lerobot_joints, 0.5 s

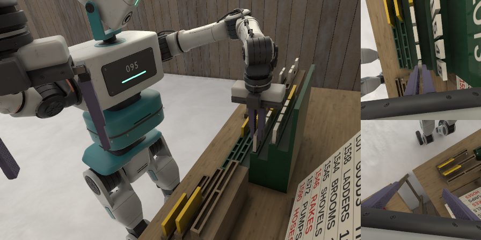R joints 147 57 -115 91 -59 114 -115, 390 -352 401, 0 0 -100, 52 86 0, 128. L joints 104 23 -100 82 101 -93 -24, 506 124 182, -2 10 -99, 99 14 0, 9. Torso joints 352. Base. Camera 740 -436 612, -59 62 -52, 77 63 -13
{"right_j1.pos": 147.4, "right_j2.pos": 56.8, "right_j3.pos": -114.7, "right_j4.pos": 91.1, "right_j5.pos": -59.0, "right_j6.pos": 113.8, "right_j7.pos": -114.6, "right_grip.pos": 100, "left_j1.pos": 104.2, "left_j2.pos": 22.7, "left_j3.pos": -99.7, "left_j4.pos": 82.1, "left_j5.pos": 101.3, "left_j6.pos": -93.3, "left_j7.pos": -23.9, "left_grip.pos": 7, "t1.pos": 352.4, "forward.pos": 0.0, "left.pos": 0.0, "turn_left.pos": 0.0}

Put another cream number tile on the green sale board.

{"right_j1.pos": 147.4, "right_j2.pos": 56.8, "right_j3.pos": -114.7, "right_j4.pos": 91.1, "right_j5.pos": -59.0, "right_j6.pos": 113.7, "right_j7.pos": -114.6, "right_grip.pos": 100, "left_j1.pos": 103.2, "left_j2.pos": 22.9, "left_j3.pos": -100.0, "left_j4.pos": 82.5, "left_j5.pos": 100.5, "left_j6.pos": -92.4, "left_j7.pos": -23.7, "left_grip.pos": 0, "t1.pos": 352.5, "forward.pos": 0.0, "left.pos": 0.0, "turn_left.pos": 0.0}
